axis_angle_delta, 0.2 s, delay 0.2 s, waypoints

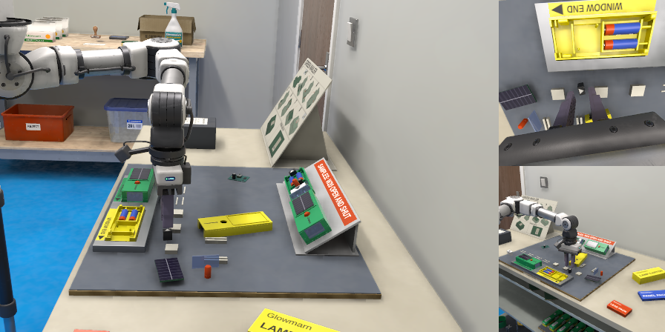R 604 -186 879, -1 0 -100, -18 98 0, 24. Base. Camera 695 -1172 1346, 6 94 -33, 100 -5 5

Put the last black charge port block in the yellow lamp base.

position: 0.0 0.0 -0.8; rotation: -0.41 -0.90 -0.16 0.3
base: 0.0 0.1 0.0
